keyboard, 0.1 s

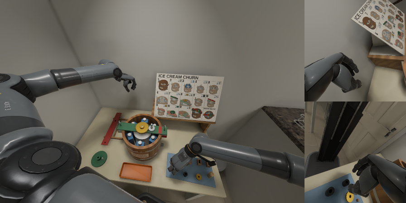R 142 654 166, -1 100 0, -90 -1 -43, 36, tips 17 21 123, 26 73 124, 6 73 124, -13 40 67. L -155 423 597, 1 100 2, -71 2 -70, 22, tips 17 -28 124, 25 -66 124, 6 -66 125, -13 -40 66. Base. Camera 746, 0 67 74, 100 0 0

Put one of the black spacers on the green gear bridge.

R> f8 s1 q1 L> x1
